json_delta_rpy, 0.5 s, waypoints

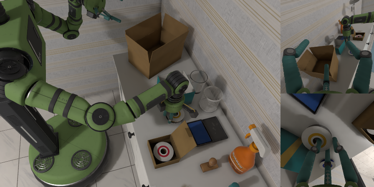R 589 -317 40, 0 0 -100, -34 -94 0, 33. L 464 60 319, 68 -73 -11, -72 -69 12, 102. Camera 346 -724 818, 16 58 -80, 96 -27 0

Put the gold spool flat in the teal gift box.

{"right": {"position": {"x": 17.9, "y": 45.3, "z": 93.8}, "rotation": {"roll": 0.2, "pitch": 0.3, "yaw": -4.0}, "grip": 0.27}, "left": {"position": {"x": -0.6, "y": 0.3, "z": 0.0}}}
